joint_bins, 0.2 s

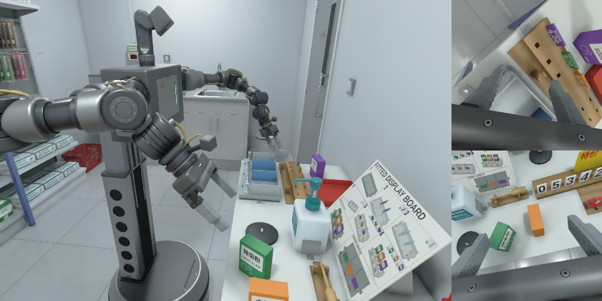R joints 65 97 -57 122 -56 -12 -67, 472 -550 291, 70 0 -72, 0 -100 0, 110. L joints 89 53 -110 100 -47 -21 -7, 602 359 95, 46 -7 -89, 57 -74 36, 66. Torso joints 789. Base. Camera 544 -998 607, -15 91 -38, 99 17 1

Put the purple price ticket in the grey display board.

128 128 128 128 128 128 128 255 129 112 126 103 128 136 97 154 128 128 128 128
